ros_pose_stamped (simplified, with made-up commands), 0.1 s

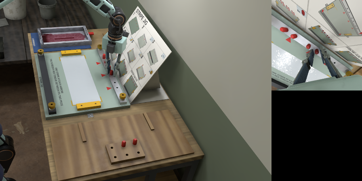R 620 137 54, -1 0 -100, 79 -62 -1, 26. Base. Camera 241 -1023 943, 32 71 -63, 94 -32 12
pose: {position: {x: 0.6196, y: 0.1372, z: 0.0536}, orientation: {x: -0.899, y: -0.437, z: 0.005, w: 0.001}}
gripper: {position: 0.0256}
base: {forward: 0.0000, left: 0.0000, turn_left: 0.000}

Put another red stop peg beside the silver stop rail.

pose: {position: {x: 0.6196, y: 0.1371, z: 0.0627}, orientation: {x: -0.900, y: -0.437, z: 0.006, w: 0.001}}
